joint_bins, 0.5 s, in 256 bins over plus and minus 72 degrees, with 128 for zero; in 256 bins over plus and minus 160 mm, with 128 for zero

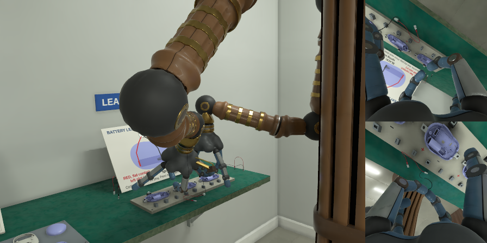R joints -24 1 -14 106 0 -108 140, 444 40 933, 0 0 -100, -20 -98 0, 0, tips 0 -9 163, 122 0 174, 0 9 163, -121 0 175. L joints 99 52 -146 128 1 -56 47, 457 209 948, 55 -17 -82, -78 24 -57, 12, tips 0 16 163, 146 0 157, 0 -16 163, -146 0 158. Torso joints 599. Base. Camera -320 846 1302, 74 -66 -13, -67 -74 -4

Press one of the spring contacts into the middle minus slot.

128 128 128 128 128 128 128 0 128 128 128 128 128 128 128 128 128 128 128 128 117 126 131 124 126 125 137 16 128 128 128 128 128 128 128 128 128 128 128 128 129 128 128 128
